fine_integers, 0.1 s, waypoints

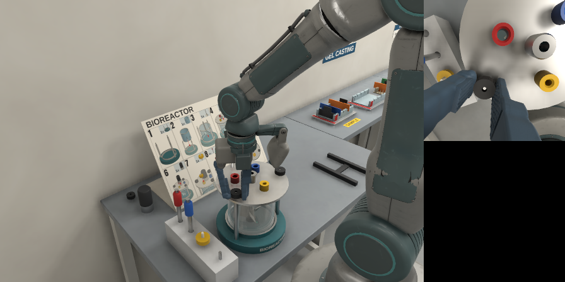R 345 33 185, 0 0 -100, -65 -76 0, 26. Base. Camera -100 491 698, 67 -56 -49, -66 -75 -4
34505,3306,18474,29454,-10805,-32,2606,0,0,0

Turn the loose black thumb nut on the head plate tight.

34014,4130,18462,23712,-20652,12,10,46,83,0
